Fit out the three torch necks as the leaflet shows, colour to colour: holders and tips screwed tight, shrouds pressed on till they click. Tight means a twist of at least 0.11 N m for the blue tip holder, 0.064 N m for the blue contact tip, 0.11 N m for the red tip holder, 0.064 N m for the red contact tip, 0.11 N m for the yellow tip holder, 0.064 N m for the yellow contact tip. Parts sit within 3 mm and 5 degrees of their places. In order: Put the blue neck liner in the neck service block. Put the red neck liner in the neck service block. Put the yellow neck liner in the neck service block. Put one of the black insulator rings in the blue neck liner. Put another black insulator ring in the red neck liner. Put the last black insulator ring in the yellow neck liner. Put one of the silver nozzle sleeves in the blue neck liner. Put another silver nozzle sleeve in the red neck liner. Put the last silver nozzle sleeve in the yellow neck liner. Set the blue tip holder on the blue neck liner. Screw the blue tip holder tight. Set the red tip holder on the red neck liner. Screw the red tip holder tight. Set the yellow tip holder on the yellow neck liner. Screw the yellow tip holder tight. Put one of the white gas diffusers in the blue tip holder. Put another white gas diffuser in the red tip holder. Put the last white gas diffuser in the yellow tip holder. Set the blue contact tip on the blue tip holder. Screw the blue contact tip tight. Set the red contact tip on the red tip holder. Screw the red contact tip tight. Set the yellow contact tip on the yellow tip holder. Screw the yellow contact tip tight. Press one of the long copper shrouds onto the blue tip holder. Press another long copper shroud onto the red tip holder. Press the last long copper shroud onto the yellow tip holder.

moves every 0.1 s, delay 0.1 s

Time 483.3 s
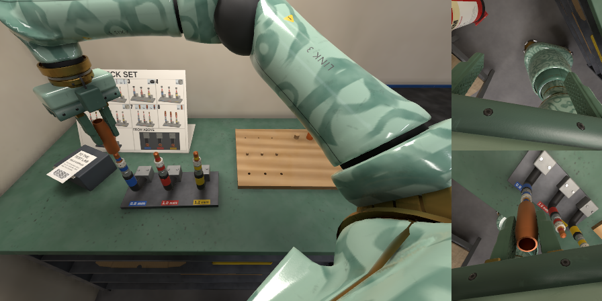C544 R439565328498600499558502582027e513511328 L402557239500600500576500565110e390514169 E460544

hold
R500501499
R500504499500500499500
R500509499500499498500
R500512499500499498500
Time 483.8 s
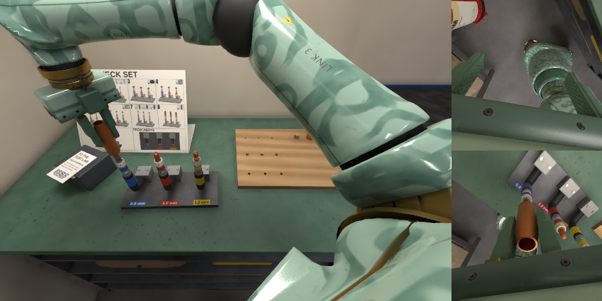C544 R439566328499600499557502582027e512511328 L402557239500600500576500565110e390514169 E460544

R500514499
R500514500
R501510500
R501506500
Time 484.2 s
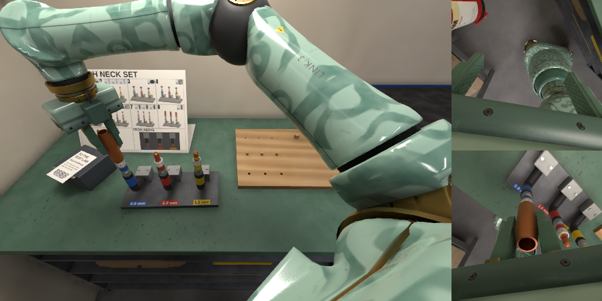C544 R438572328501600499557501582027e511515328 L402557239500600500576500565110e390514169 E460544

R501503500
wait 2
R500499499
R500500499
hold
